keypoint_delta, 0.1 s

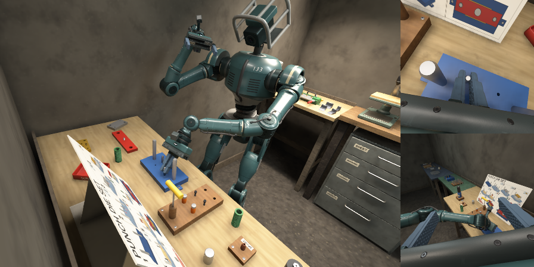R 24 135 937, 17 21 -96, -97 -15 -20, 110. L -77 544 629, -41 76 -50, -77 0 63, 9. Base. Camera 594, 6 50 86, 99 -11 0

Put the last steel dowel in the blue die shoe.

R498501498499500499499500499 L498523498513508501500508512 B500500500
